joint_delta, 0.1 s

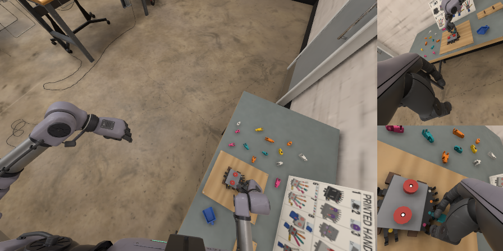R joints -38 1 124 -15 -70 49, 205 -312 36, -18 18 -97, 69 -68 -26, 6, tips 15 27 124, 21 54 121, 5 43 74, -11 40 66, -27 38 59. L joints -2 74 132 103 -73 -46, 351 309 299, 0 0 -100, -8 100 0, 19, tips 15 -23 124, 23 -70 125, 5 -43 74, -11 -40 66, -27 -38 59. Torso joints 605. Base. Camera 218 6 844, 39 4 -92, 11 -99 0

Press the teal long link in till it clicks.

R500494483499511500509t500500500i502519507m500500499r500500500l500500500 L495515500509512496501t500501500i500500500m500500500r500500500l500500500 T499 B500500500
